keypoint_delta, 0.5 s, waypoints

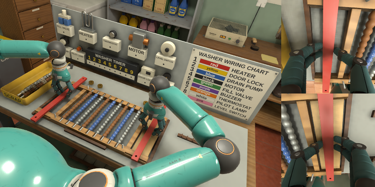R 116 658 562, 1 100 0, 91 -1 -41, 23, tips 0 -20 146, 12 20 147, -12 20 147. L -298 658 749, 1 100 1, 91 0 -41, 24, tips 0 21 145, 12 -20 146, -12 -20 146. Base. Camera 710, 7 64 77, 99 -11 0

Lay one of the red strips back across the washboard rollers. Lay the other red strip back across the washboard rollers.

R501500500514499492482500507t500521490i500483493m500483493 L500500500483500507517500492t500480492i500516495m500516494 B500500500
